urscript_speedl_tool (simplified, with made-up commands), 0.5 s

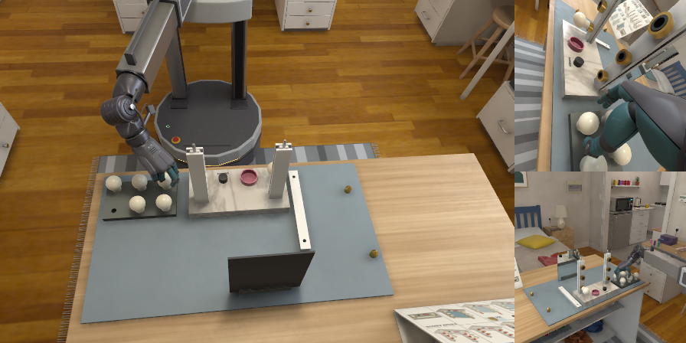R -232 879 576, -8 100 -1, 82 6 -56, 68, tips 15 6 122, 24 89 123, 6 89 123, -8 31 78, -18 32 71. Base. Camera 973, 4 83 56, 100 -5 0

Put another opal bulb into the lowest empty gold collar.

speedl(in_tool([0.004, 0.002, 0.052, 0.00, 0.00, 0.00]), a=5)
rq_move(113)
set_thumb([0.000, 0.007, 0.000])
set_index([0.000, -0.021, 0.000])
set_middle([0.000, -0.015, 0.001])
set_ring([0.000, 0.000, 0.000])
set_little([0.000, 0.000, 0.000])
set_base([0.000, 0.000, 0.000])
